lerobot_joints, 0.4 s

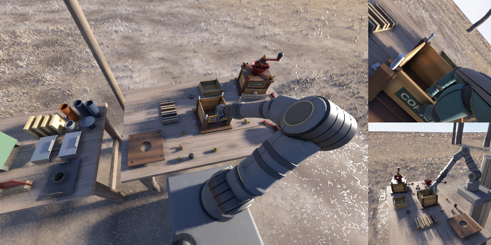R joints 78 30 53 127 63 -1 -98, 454 -145 899, 5 1 -100, 100 -3 5, 2, tips 12 32 104, 18 46 105, 3 47 105. Torso joints 564. Base. Head -11 54. Camera 11 143 1526, 57 -12 -81, -20 -98 0
{"j1.pos": 78.3, "j2.pos": 30.0, "j3.pos": 52.8, "j4.pos": 127.0, "j5.pos": 62.6, "j6.pos": -1.4, "j7.pos": -98.1, "grip.pos": 2, "thumb_x.pos": 11.9, "thumb_y.pos": 32.4, "thumb_z.pos": 104.3, "index_x.pos": 17.5, "index_y.pos": 46.3, "index_z.pos": 105.2, "middle_x.pos": 2.8, "middle_y.pos": 47.2, "middle_z.pos": 105.0, "t1.pos": 563.7, "forward.pos": 0.0, "left.pos": 0.0, "turn_left.pos": 0.0, "pan.pos": -11.5, "tilt.pos": 54.3}

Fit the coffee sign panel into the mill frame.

{"j1.pos": 80.6, "j2.pos": 34.5, "j3.pos": 55.4, "j4.pos": 126.9, "j5.pos": 60.3, "j6.pos": -4.9, "j7.pos": -99.0, "grip.pos": 1, "thumb_x.pos": 12.2, "thumb_y.pos": 41.8, "thumb_z.pos": 101.0, "index_x.pos": 17.1, "index_y.pos": 40.9, "index_z.pos": 103.5, "middle_x.pos": 3.1, "middle_y.pos": 44.0, "middle_z.pos": 103.5, "t1.pos": 563.6, "forward.pos": 0.2, "left.pos": 0.0, "turn_left.pos": 0.0, "pan.pos": -11.5, "tilt.pos": 54.2}
